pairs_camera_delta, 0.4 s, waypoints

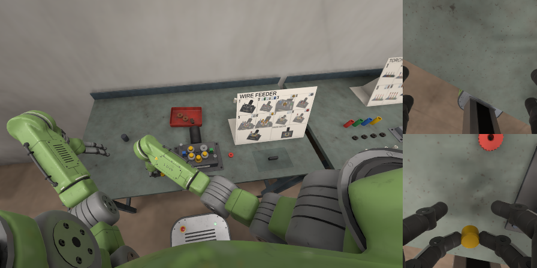R -200 182 797, -1 53 85, 92 -32 21, 46, tips 18 -31 146, 18 31 146, -18 16 143, -18 -16 143. L -472 112 659, 0 53 85, 80 -51 32, 126, tips 18 74 147, 18 -74 147, -18 -74 147, -18 74 147. Base. Head -8 58. Camera 825, 0 -53 -85

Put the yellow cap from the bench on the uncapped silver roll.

R: position x=+10 y=-34 z=-46 rotation rx=+0.0 ry=+0.9 rz=+0.6 grip=+1 thumb thumb_x=+0 thumb_y=+0 thumb_z=+0 index index_x=+0 index_y=+0 index_z=+0 middle middle_x=+0 middle_y=-17 middle_z=-8 ring ring_x=+0 ring_y=+17 ring_z=-8 | L: position x=+0 y=+0 z=+0 | head pan=-0.1 tilt=-0.2
